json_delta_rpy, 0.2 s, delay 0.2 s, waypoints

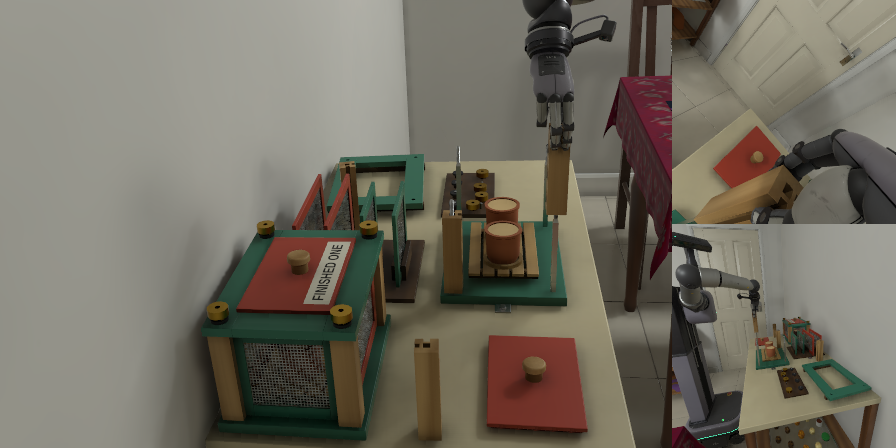R 403 -143 264, -2 1 -100, 1 100 1, 22, tips 13 21 104, 20 55 105, 5 56 105, -8 36 47. Base. Camera 493 913 661, 20 -88 -44, -98 -18 -9

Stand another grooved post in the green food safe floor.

{"arm": {"position": {"x": 0.0, "y": 0.0, "z": -16.0}, "rotation": {"roll": 0.0, "pitch": -0.1, "yaw": 0.0}, "grip": 0.09, "thumb": {"thumb_x": 0.8, "thumb_y": 13.3, "thumb_z": -3.5}, "index": {"index_x": -0.9, "index_y": -7.0, "index_z": -1.9}, "middle": {"middle_x": -0.2, "middle_y": -5.7, "middle_z": -1.9}, "ring": {"ring_x": 0.0, "ring_y": -0.9, "ring_z": 0.8}}, "base": {"forward": 0.1, "left": -0.2, "turn_left": 0.0}}
